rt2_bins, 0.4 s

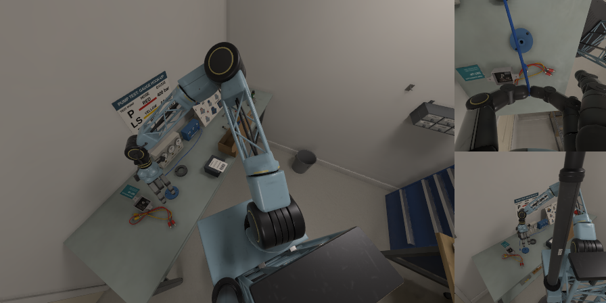R 463 402 226, -16 11 -98, -82 -56 7, 0, tips 0 -14 157, 30 95 176, 0 8 160, -30 95 176. Base. Camera 9 176 986, 56 -23 -80, -38 -93 0

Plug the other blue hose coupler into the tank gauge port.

0 128 128 128 128 128 128 255 128 128 128 128 128 128 128 128 128 128 128 128 128 128 128
